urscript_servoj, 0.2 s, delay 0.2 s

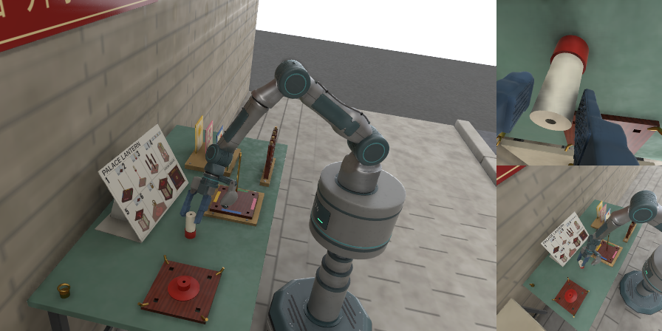R joints 7 49 100 70 29 -119, 675 32 82, 35 41 -84, -76 65 0, 45. Torso joints 236. Base. Camera 847 1110 985, -26 -82 -51, -96 24 11
servoj([0.1258, 0.8602, 1.7503, 1.2210, 0.5012, -2.0820])
rq_move(129)
set_torso([0.236])
set_base([0.000, 0.000, 0.0000])

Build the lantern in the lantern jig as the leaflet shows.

servoj([0.1262, 0.8677, 1.7400, 1.2238, 0.5009, -2.0832])
set_base([0.000, 0.000, 0.0001])
